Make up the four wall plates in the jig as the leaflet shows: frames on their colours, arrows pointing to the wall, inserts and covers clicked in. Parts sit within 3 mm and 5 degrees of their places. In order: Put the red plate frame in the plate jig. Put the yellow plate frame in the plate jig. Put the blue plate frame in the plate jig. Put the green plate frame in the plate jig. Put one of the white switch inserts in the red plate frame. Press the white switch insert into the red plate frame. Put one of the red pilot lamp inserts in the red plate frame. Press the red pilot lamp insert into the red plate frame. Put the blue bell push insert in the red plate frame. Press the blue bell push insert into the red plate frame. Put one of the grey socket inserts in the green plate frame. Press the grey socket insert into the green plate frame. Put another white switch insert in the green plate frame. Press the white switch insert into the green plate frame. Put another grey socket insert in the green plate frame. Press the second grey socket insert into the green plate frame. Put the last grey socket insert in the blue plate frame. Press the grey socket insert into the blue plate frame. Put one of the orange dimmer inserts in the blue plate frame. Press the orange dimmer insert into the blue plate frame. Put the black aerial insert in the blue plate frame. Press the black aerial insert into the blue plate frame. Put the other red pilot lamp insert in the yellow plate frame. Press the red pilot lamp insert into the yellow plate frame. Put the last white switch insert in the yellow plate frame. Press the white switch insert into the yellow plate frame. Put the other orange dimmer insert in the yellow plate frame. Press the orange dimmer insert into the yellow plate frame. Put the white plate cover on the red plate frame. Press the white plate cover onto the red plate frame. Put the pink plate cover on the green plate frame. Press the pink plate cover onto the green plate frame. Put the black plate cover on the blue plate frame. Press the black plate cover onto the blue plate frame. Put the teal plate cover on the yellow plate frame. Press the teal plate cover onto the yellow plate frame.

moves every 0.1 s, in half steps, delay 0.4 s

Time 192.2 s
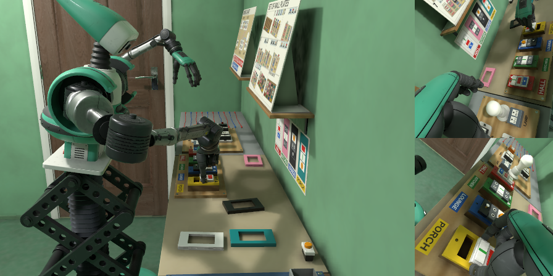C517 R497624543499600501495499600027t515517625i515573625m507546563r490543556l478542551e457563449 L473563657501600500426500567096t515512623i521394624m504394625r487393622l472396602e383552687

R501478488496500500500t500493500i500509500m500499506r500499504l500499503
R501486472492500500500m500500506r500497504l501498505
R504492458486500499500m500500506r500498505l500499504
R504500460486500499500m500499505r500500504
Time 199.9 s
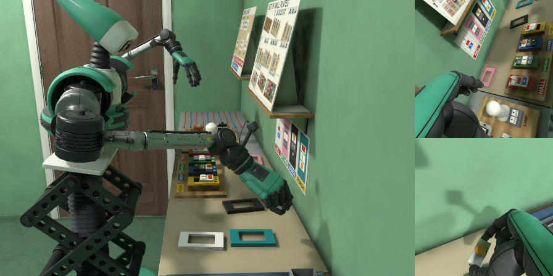C517 R545612470530589534577498436026t515517624i515571626m507544563r490541557l479541552e433557437 L473563657501600500426500567096t515512623i521394624m504394625r487393622l472396602e383552687

R440500594502408500500
R440502596502408502500e550502512
R438502597502408502500e567500521
R438500599502408502500
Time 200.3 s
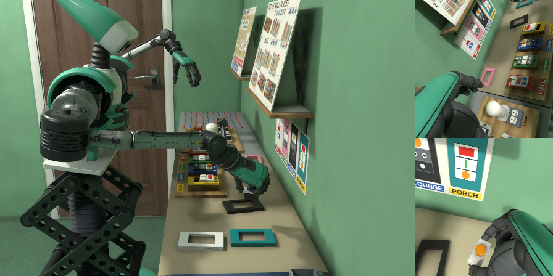C517 R531612490502589545600500496026t515517624i515571626m507545562r490543556l478541551e428557436 L473563657501600500426500567096t515512623i521394624m504394625r487393622l472396602e383552687

R436502599502408502500
R436502599502408502500
R436502599500410502500
R438508593500416502500
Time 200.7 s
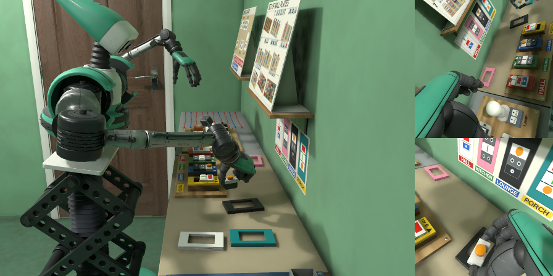C517 R519612506477589539586500551026t515517624i515571626m507545562r490543556l478541551e437557438 L473563657501600500426500567096t515512623i521394624m504394625r487393622l472396602e383552687

R442512584500424502500e581512570
R453516566500440502500e565508563
R466518549500458502500e546508550
R481514525502476500500
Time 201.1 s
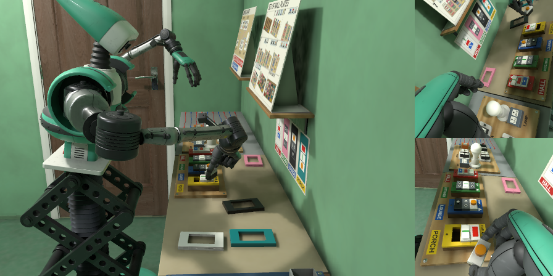C517 R503612529455589513529501596026t515517624i515571626m507545562r490543556l478541551e455560447 L473563657501600500426500567096t515512623i521394624m504394625r487393622l472396602e383552687

R492508510502490500500
hold
R500502500
hold
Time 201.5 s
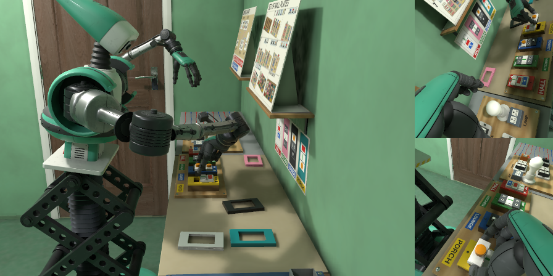C517 R493616542453588491484501599026t515517624i515571626m507545562r490543556l478541551e469563460 L473564657501600500426500567096t515512623i521394624m504394625r487393622l472396602e383552687

hold
hold
R500502498
R502506498500502500500
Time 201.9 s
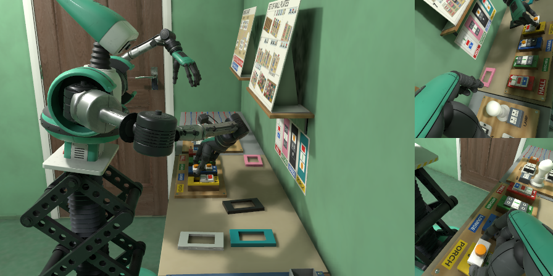C517 R492617544453588490479500598026t515517624i515571626m507545562r490543556l478541551e470563462 L473563657501600500426500567096t515512623i521394624m504394625r487393622l472396602e383552687

R502510498
R500512500
R500510500
R500510500
R500510500
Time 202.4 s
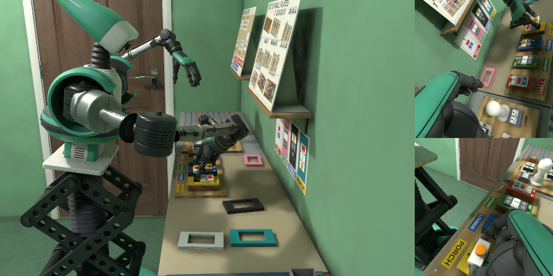C517 R492618544453588490480500598026t515517624i515571626m507545562r490543556l478541551e470564462 L473563657501600500426500567096t515512623i521394624m504394625r487393622l472396602e383552687

R500510500
R500510500
R500512500
R498512500
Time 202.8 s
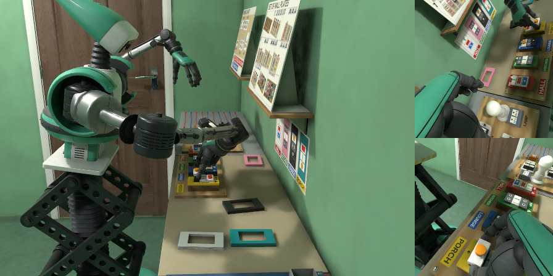C517 R492620543453588490480500598026t515517624i515571626m507545562r490543556l478541551e470565462 L473563657501600500426500567096t515512623i521394624m504394625r487393622l472396602e383552687

R500510500
R500506500
hold
hold
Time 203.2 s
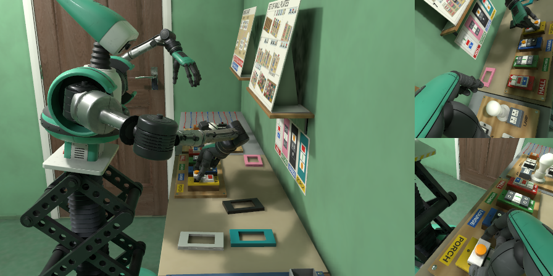C517 R492623544453588490480500598026t515517624i515571626m507545562r490543556l478541551e470566462 L473563657501600500426500567096t515512623i521394624m504394625r487393622l472396602e383552687

hold
R500500500t500506500i501493499
R500502500t501500500i500499500
Rt500499500i500501500
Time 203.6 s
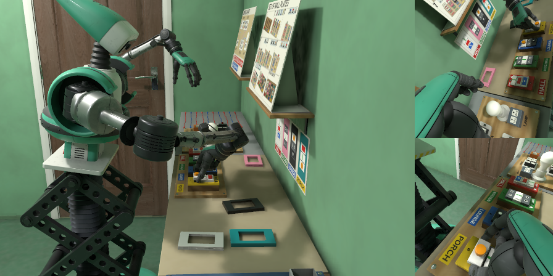C517 R492624544453588490480500598026t515517624i515571626m507545562r490543556l478541551e470567463 L473563657501600500426500567096t515512623i521394624m504394625r487393622l472396602e383552687

R500498498t500499500i500502500
R500484498t500498500i500502500
R500470498500500498500t500498500i500502500
R498466496500502492500t500493500i500510500m500499504r500498503l500500502
R497470488499506482500i500511500m500499506r500499503l500499503
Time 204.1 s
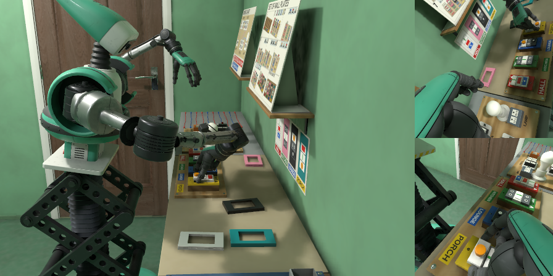C517 R492624544453588490480500598029t515515624i515573626m507545562r490543556l478541551e470567463 L473563657501600500426500567096t515512623i521394624m504394625r487393622l472396602e383552687

R491478468498510458500t500497500m500500506r500498506l501498506e448466442
R488486453497516436500m500500506r500499504e417460420
R488496455497514438500m500500506l500500503
R491506470498510454500r500500502l500500502
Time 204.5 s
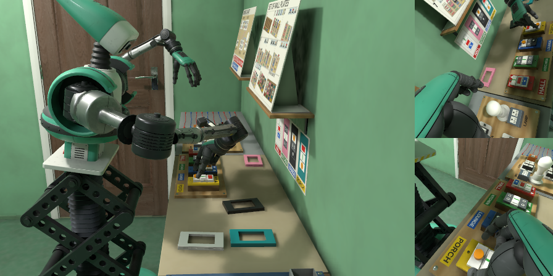C517 R492619543457590491481501598036t515510625i515580626m507544565r490542558l478541552e469565461 L473563657501600500426500567096t515512623i521394624m504394625r487393622l472396602e383552687

R497520486499506476500r500500502
R500530496r500500502
R500532500r500500502l501500501
R500536496
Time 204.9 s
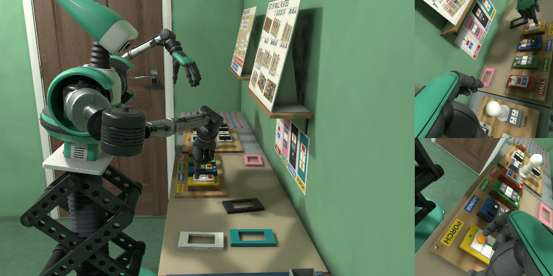C517 R492617534494599491493509599041t515509625i515585626m507544573r490541562l478540557e455558447 L473563657501600500426500567096t515512623i521394624m504394625r487393622l472396602e383552687

R500536494r500499501
Ri500504501r500499501
Ri500505501
Ri500506501
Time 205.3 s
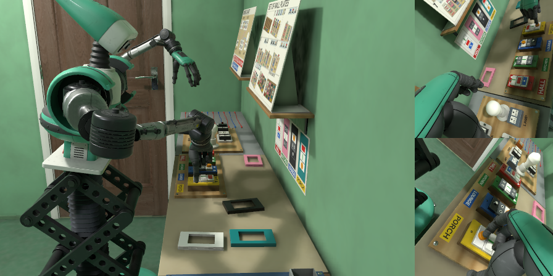C517 R492620534502600493495507600039t515509625i515582625m507544574r490541565l479539559e450559444 L473563657501600500426501567096t515512623i521394624m504394625r487393622l472396602e383551687

Ri500507501
hold
R500530494t500499500i500509501
R500510494t499493500i500516500
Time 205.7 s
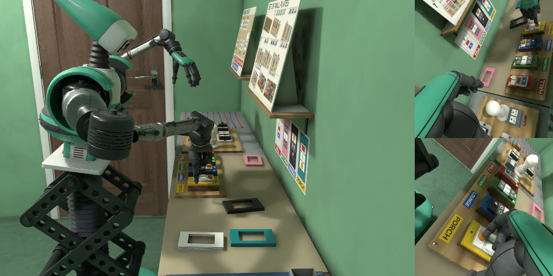C517 R492620534502600495495505600039t515509625i515581625m507544574r490540566l479539559e450559444 L472563657501600500426501567096t515512623i521394624m504394625r487393622l472396602e382551687

R500488494t500491500i501521499
R500482496i501521498
R502478492i500504500
R501476470498500500500i500494501
R504474444500502500500t500499500i500491501
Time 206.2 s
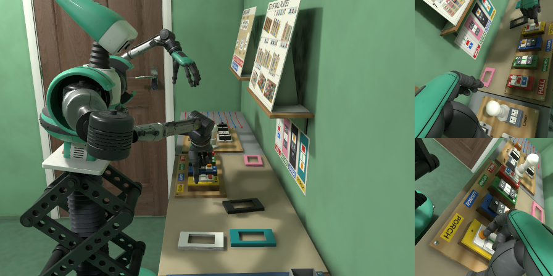C517 R492620533501600494495506600046t515505625i515589626m507544574r490540566l479539559e449559444 L473564657501600500426500567096t515512623i521394624m504394625r487393622l472396602e383552687

R506478412502504500500
R511486386504504500500
R512498368504504502500
R512508362504504502500
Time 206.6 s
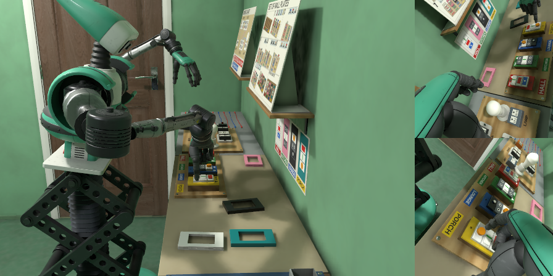C517 R492615529501600491495509600056t515500625i515598625m507544574r490540566l479539559e448558443 L473563657501600500426501567096t515512623i521394624m504394625r487393622l472396602e383552687

R512522360504504500500
R512532360504504500500
R512544366504504502500
R509554378504504500500
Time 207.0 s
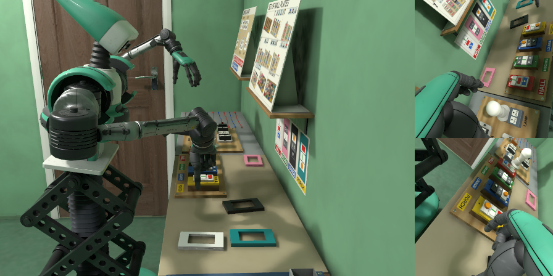C517 R494613505500600495498505600055t515499625i516594625m507544574r490540566l479539559e432556437 L473563657501600500426500567096t515512623i521394624m504394625r487393622l472396602e383552687

R508552404502504500500
R505544432
R504530464
R501518484
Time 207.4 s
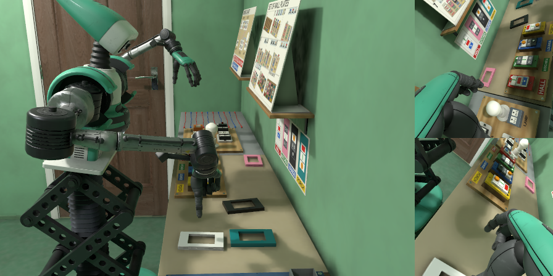C517 R496620477500600499501501600055t515499625i516594625m507544574r490540566l479539559e421555435 L473563657501600500426500567096t515512623i521394624m504394625r487393622l472396602e383552687

R500508496500500500500
hold
hold
R500500502
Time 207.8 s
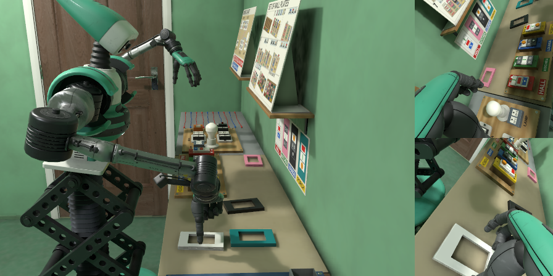C517 R497628464499600500503500600055t515499625i516594625m507544574r490540566l479539559e421556435 L473563657501600500426500567096t515512623i521394624m504394625r487393622l472396602e383552687

hold
hold
R500502502
R500506504
R500510504
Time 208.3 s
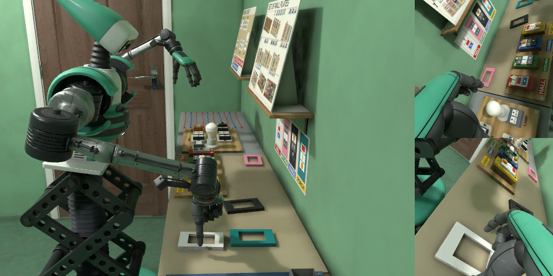C517 R497629464499600500503500600055t515499625i516594625m507544574r490540566l479539559e421556435 L473563657501600500426500567096t515512623i521394624m504394625r487393622l472396602e383552687

R500510502
R500510500
R500512500
R500512500
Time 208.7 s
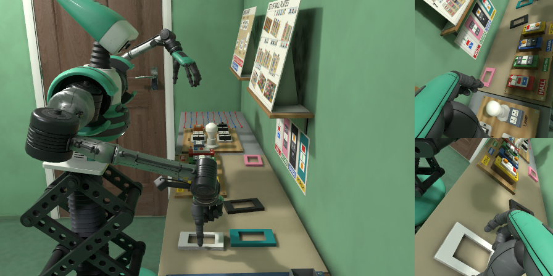C517 R497630465499600500503500600055t515499625i516594625m507544574r490540566l479539559e422556435 L473563657501600500426500567096t515512623i521394624m504394625r487393622l472396602e383552687

R500512500
R500510500
R500510500
R500510500
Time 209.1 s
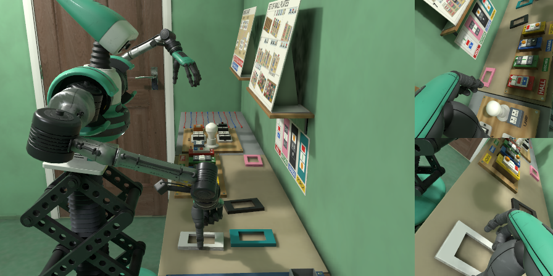C517 R497632465499600500503500600055t515499625i516594625m507544574r490540566l479539559e422557435 L473563657501600500426500567096t515512623i521394624m504394625r487393622l472396602e383552687

R500510500
R500508500
R500500500i499500500
hold
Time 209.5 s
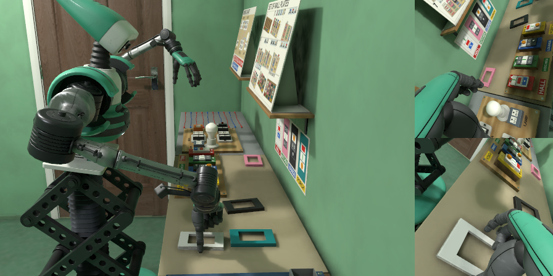C517 R497635465499600500503500600055t515499625i516594625m507544574r490540566l479539559e423557435 L473563657501600500426500567096t515512623i521394624m504394625r487393622l472396602e383552687

R500500500
hold
hold
hold
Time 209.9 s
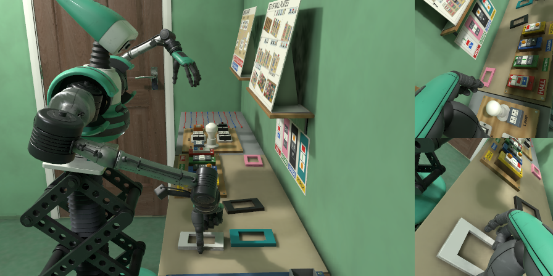C517 R497635465500600500503500600055t515499625i515594625m507544574r490540566l479539559e423557435 L473563657501600500426501567096t515512623i521394624m504394625r487393622l472396602e383552687

Rt500504500i501494500
hold
Rt500504500i500494500
Rt500504500i500493500
Rt500504500i500493500
Rt500505500i500494500
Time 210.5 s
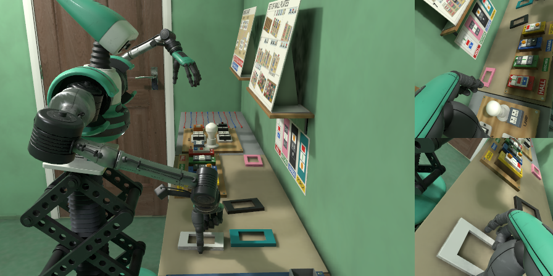C517 R497635465499600500503500600052t515500625i515592625m507544574r490540566l479539559e423557435 L473563657501600500426500567096t515512623i521394624m504394625r487393622l472396602e383552687

Rt500502500i500497500
Rt500506500i500493500m500500499r500500498l500500499
Rt500507500i500491500m500500497r500500497l500500497
Rt500508500r500500497
Ri501491500m500500497r500500497l501500497
Rm500500497r500500497
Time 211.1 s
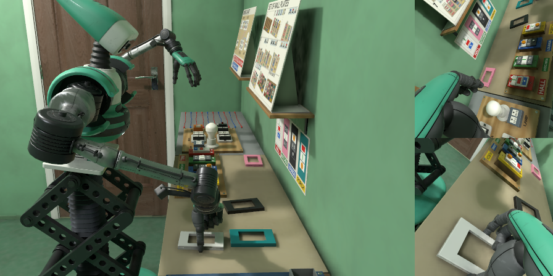C517 R497635465499600500503500600046t515504624i515586625m507544574r490540566l479539559e423557435 L473563657501600500426500567096t515512623i521394624m504394625r487393622l472396602e383552687

Rm500500497r500500497l500501498
R500498500
R500492500m500500497r500501498l500501498
R500480504
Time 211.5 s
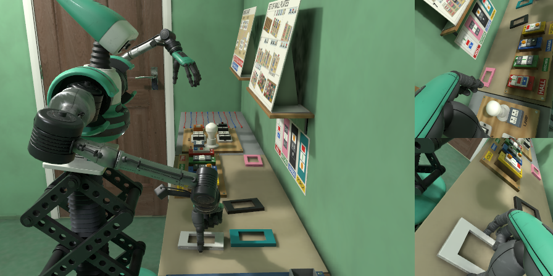C517 R497635465499600500503500600045t515504624i515585625m507544570r490540562l479539556e423557435 L473563657501600500426500567096t515512623i521394624m504394625r487393622l472396602e383552687

R500468510
R499456526m500501498r500501499l500501499
R498448550
R497444580502500498500
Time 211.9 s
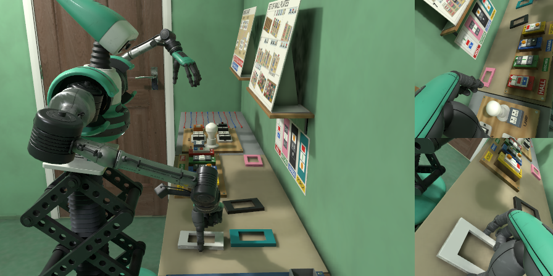C517 R497634465499600500503500600045t515504624i515585625m507544567r490540560l479540554e423557435 L473563657501600500426500567096t515512623i521394624m504394625r487393622l472396602e383552687

R495442608502498498500r499501499
R497446624502498498500
R496454632504498498500
R496466634504498498500
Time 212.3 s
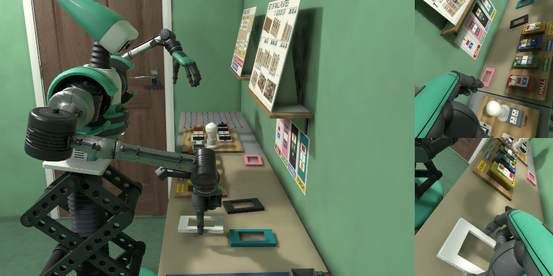C517 R497625472500600500503500600046t515504624i515585625m507545564r490541558l478542552e421556435 L473563657501600500426500567096t515512623i521394624m504394625r487393622l472396602e383552687

R494478634504498498500
R494490632504498498500
R496498632504498498500e579510525
R496500632504498496500
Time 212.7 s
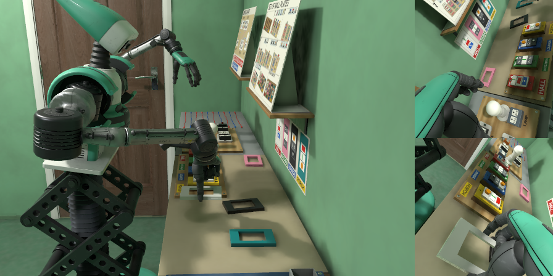C517 R496614499501600501502499600046t515504624i515585625m507545564r490542557l478542552e424556435 L473563657501600500426500567096t515512623i521394624m504394625r487393622l472396602e383552687

R496502632504498496500
R494504634504498498500
R496502634504498498500
R496502632504498496500e591510576
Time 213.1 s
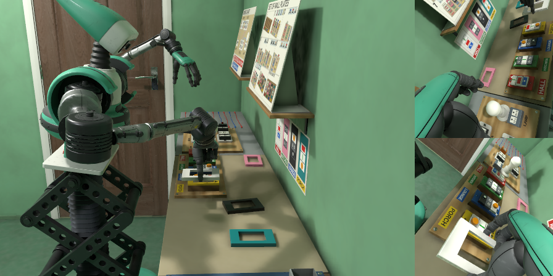C517 R496613527503600503500497600046t515504624i515585625m507545564r490542557l478542552e439559439 L473563657501600500426500567096t515512623i521394624m504394625r487393622l472396602e383552687

R496504632504498496500e586506586
R498504632e580508596
R498504632504500498500e572510605
R498504632504500496500e561508611
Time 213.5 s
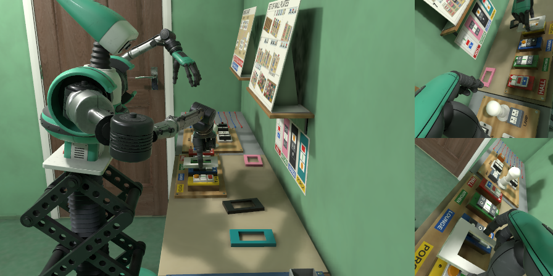C517 R495613551504600505498496600046t515504624i515585625m507545564r490542557l478542552e459562450 L473563657501600500426500567096t515512623i521394624m504394625r487393622l472396602e383552687

R498504632504498496500e553506618
R499506628e541508616
R499512620504498498500e527510611
R500518602
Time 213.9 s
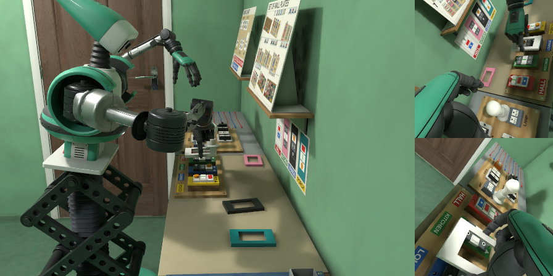C517 R494614583506600507497493600046t515504624i515585625m507545564r490542557l478542552e476564470 L473563657501600500426500567096t515512623i521394624m504394625r487393622l472396602e383551687

R501522576502500496500
R502520548
R503514522t501508500
hold
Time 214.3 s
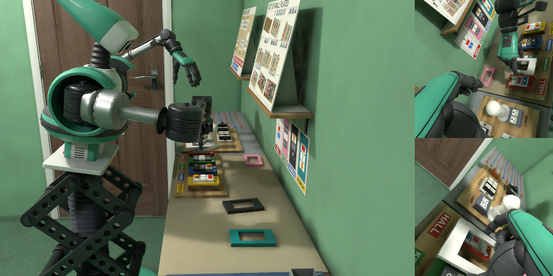C517 R494615606506599508495492600046t515504624i515585625m507545564r490542557l478542552e485565495 L473564657501600500426500567096t515512623i521394624m504394625r487393622l472396602e383552687

R502504500
hold
R500500500
hold
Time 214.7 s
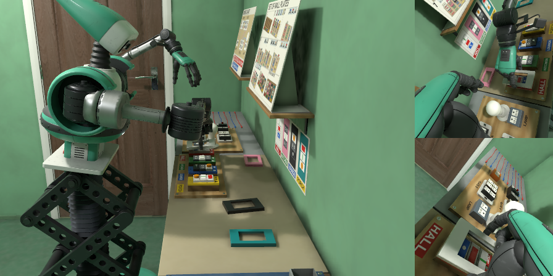C517 R494619618508599509495491599046t515504624i515585625m507545564r490542557l478542552e485567506 L473564657501600500426500567096t515512623i521394624m504394625r487393622l472396602e383552687

R500500498502500500500
R500504498506500498500
R498506498506498498500
R498508500
R500508500
